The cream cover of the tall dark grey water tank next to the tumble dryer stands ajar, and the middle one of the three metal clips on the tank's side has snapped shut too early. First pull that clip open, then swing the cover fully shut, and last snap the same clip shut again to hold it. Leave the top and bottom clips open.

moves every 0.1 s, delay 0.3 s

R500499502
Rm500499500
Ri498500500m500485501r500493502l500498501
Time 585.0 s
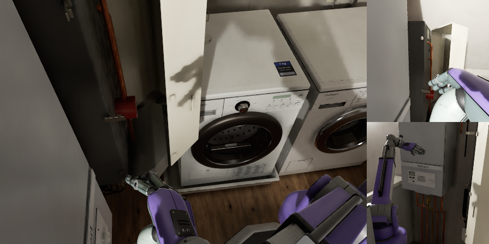C552 R479622301434571525504469595093t515490622i521603619m504605623r487605619l472601598e530613275

R501500501i496500500m500461494r500464501l501481507
Ri495500500m501443477r501442485l504457503
Rm502450466r503440464l509440482
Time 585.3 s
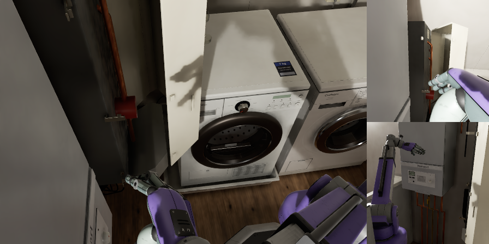C552 R479622301434571525504469595093t515490622i521603619m504601623r487604620l472601599e530613275

Rm502471471r504463462l509453467
Rr503485473l507475471
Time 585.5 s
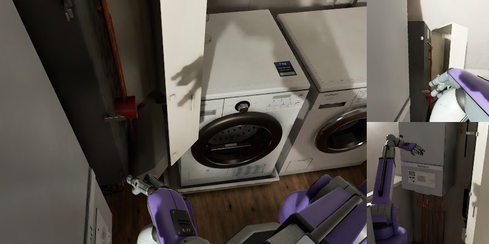C552 R480622301434571525504469595079t515490622i518603619m504565617r487569620l473581605e530613275

Rm501497494r501498490l502495487
Rr500499495l501499498
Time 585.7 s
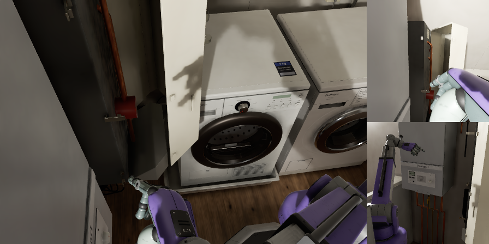C552 R480622301434571525504469595066t515490622i516603619m506539593r490536591l479539587e530613275

R500502502r500499497l501499497
R500507502e500508500
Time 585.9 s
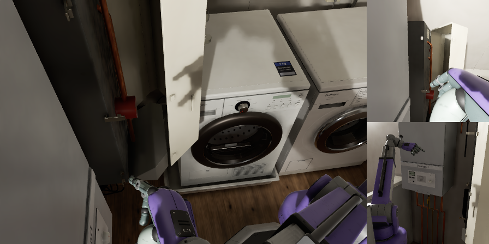C552 R480622301434571525504469595065t515490622i516603619m506537588r491532581l481533574e530613275

R500515502r500499498e500516500
R500523501e500523500
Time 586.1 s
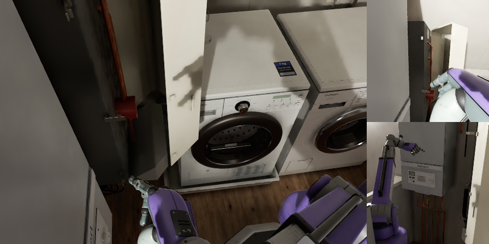C552 R480622301434571525504469595065t515490622i516603619m507536587r491532580l481533573e530613275

R500528501e500528500
R500529501e500529500
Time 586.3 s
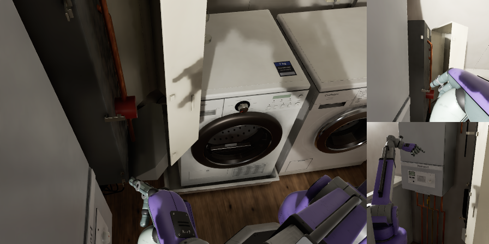C552 R479625301434571525504469595065t515490622i516603619m507536587r491532579l481532571e530616275

R500528502e500528501
R500525502e500525501
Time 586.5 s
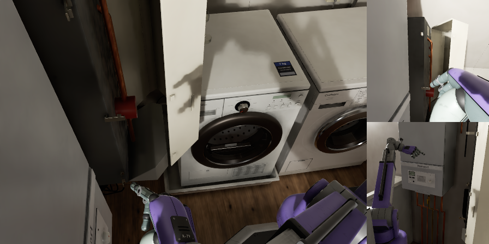C552 R479632301434571525504469595065t515490622i516603619m507536587r491531578l481532571e530622275

R501522502e500523500
R501520501e501521499
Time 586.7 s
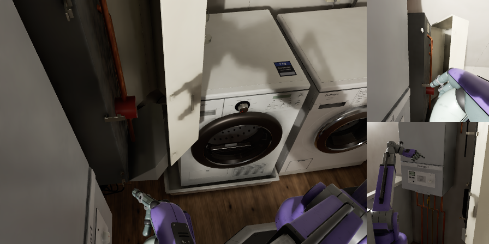C552 R479637301434571525504469595065t515490622i516603619m507536587r491531578l481532571e530628275

R500519501e500519500
R500515501e499516500
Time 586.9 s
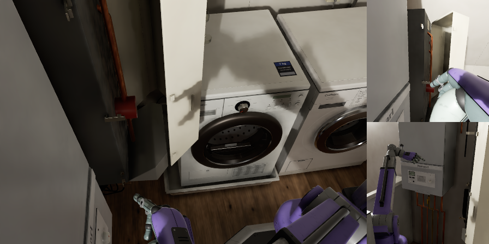C552 R480643301434571525504469595065t515490622i516603619m507536587r491531578l481532571e530632275

Re500508500
hold
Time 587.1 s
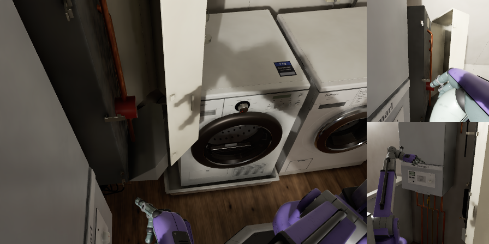C552 R479646301434571525504469595065t515490622i516603619m507536587r491531578l481532571e530636275

hold
R500501502
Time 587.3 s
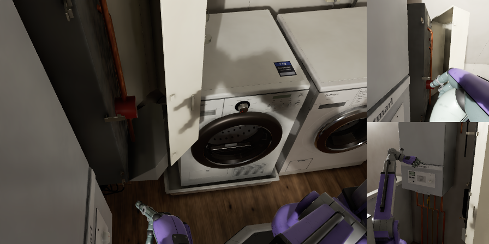C552 R479648301434571525504469595065t515490622i516603619m507536587r491531578l481532571e530638275

R500501502
hold
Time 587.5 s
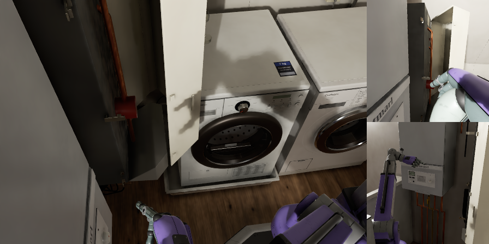C552 R479647301434571525504469595065t515490622i516603619m507536587r491531578l481532571e530638275

R500500505500499499500
R500503513501498496500
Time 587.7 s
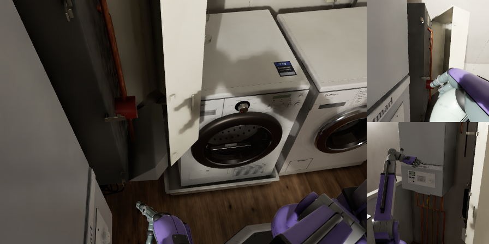C552 R479648301434571525504469595065t515490622i516603619m507536587r491531578l481532571e530639275

R500506524503496492500
R500510535504493488500
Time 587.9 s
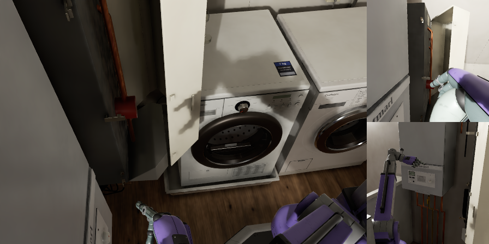C552 R479648302435571525503469595065t515490622i516603619m507536587r491531578l481532571e530638275

R499512542505491486500
R499512546505491485500
